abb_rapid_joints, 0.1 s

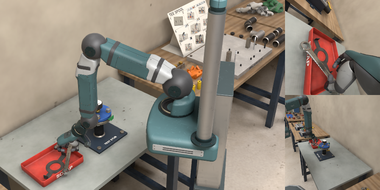R joints 4 64 114 -38 -23, 546 -32 54, 6 -24 -97, 97 24 0, 14, tips 17 26 106, 18 68 108, 6 44 74. Torso joints 817. Base. Camera -81 1335 1333, 17 -82 -55, -98 -20 0
MoveAbsJ [3.9,64.5,114.2,-38.0,-22.8], vmax, fine, tool0;
g_MoveTo 14.3;
Set_thumb [17.3,26.4,106.5];
Set_index [17.5,67.7,107.7];
Set_middle [6.0,43.7,74.1];
Set_torso [817.4];
Set_base [0.0,0.0,0.0];

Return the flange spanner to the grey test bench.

MoveAbsJ [3.8,65.7,113.4,-38.3,-22.8], vmax, fine, tool0;
g_MoveTo 14.5;
Set_thumb [17.5,25.8,106.1];
Set_index [17.5,67.8,107.5];
Set_middle [6.0,43.8,74.3];
